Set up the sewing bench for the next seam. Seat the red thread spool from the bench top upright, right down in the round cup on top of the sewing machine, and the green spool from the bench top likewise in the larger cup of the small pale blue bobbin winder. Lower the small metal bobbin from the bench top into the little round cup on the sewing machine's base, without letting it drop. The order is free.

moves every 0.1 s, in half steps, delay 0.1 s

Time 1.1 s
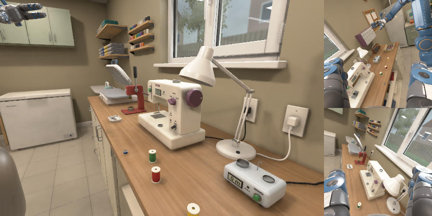C515 R484454341502507600595470501114t500428616i515570617m485570617e409431292 L363453424584516448446537425115t500572616i515429617m485429617e284442382

hold
R501506502t500505500i500494500m500494500
R501518508497500499500t500511500i500488500m500488500
R502538516492500496500t500511500i500489500m500489500
R502560527487500494500t500510499i500490499m500490499
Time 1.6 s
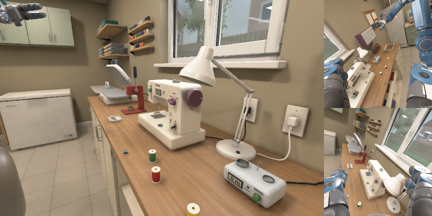C515 R485457342502509600595469501104t500435617i515562618m485562618e409431293 L363453424584516448446537425115t500572616i515429617m485429617e284442382

R503578535482502492500t500510499i500490499m500490499
R504588539477502489500t500511500i500489500m500489500
R504594539472502489500t500511500i500488500m500488500
R503594542472502487500t500512500i500488500m500488500
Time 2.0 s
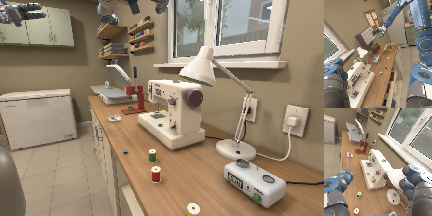C515 R485475350504523597593464505081t500447616i515551617m485551617e412431295 L363453424584516448446537425115t500572616i515429617m485429617e284442382

R503592542469502486500t500511500i500488500m500488500
R503594542467502487500t500511500i500488500m500488500
R505594541467502487500t500502500i500498500m500498500
R502592540467502485500t500509498i500493498m500493498
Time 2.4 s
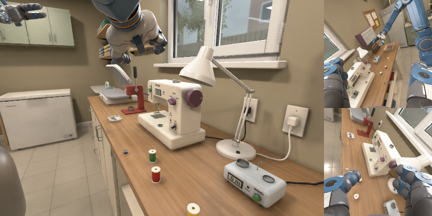C515 R486496360508544589589457513056t500459616i515538618m485538618e416431299 L363453424584516448446537425115t500572616i515429617m485429617e284442382

R502590540467502485500t500505500i500496500m500496500
R502592540467502487500t500505499i500496499m500496499
R505592541467502485500t500511497i500491498m500491498
R505592541467502485500t500502500i500498500m500498500
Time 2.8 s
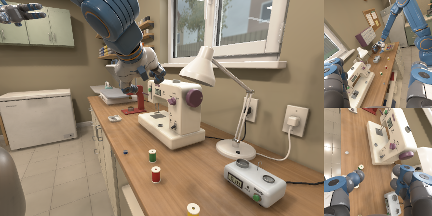C515 R487518370516566574583451526044t500466615i515533617m485533617e424433306 L363453424584516448446537425115t500572616i515429617m485429617e284442382

R503592542468502484500t500507498i500494499m500494499
R503592542468504484500t500496501i500503501m500503501
R502586540471504485500t500496501
R503578537474502488500
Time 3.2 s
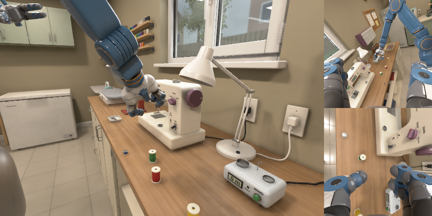C515 R488536378524578558579450535040t500469615i515531616m485531616e431435315 L363453424584516448446537425115t500572616i515429617m485429617e284442382

R504570533477502489500
R502562527482502492500
R500554522485502495500
R502546523487500494500
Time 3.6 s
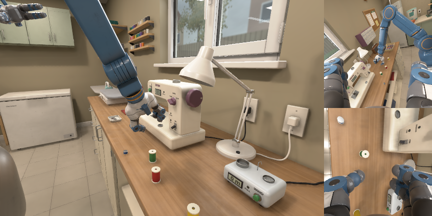C515 R488551385529584545576451542046t500465616i515533617m485533617e439441329 L363453424584516448446537425115t500572616i515429617m485429617e284442382

R503548526486500492500
R506564532484502491500
R506578538481502490500
R505574537486500492500e482562607
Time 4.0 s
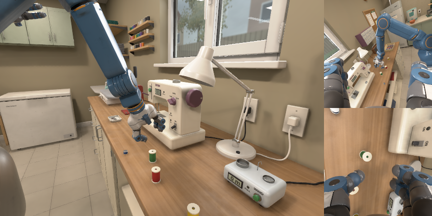C515 R489567392535588533574453548046t500465616i515534617m485534617e436451358 L363453424584516448446537425115t500572616i515429617m485429617e284442382

R502560529494500496500e494554569
R501540515e498538541
R500524506
hold
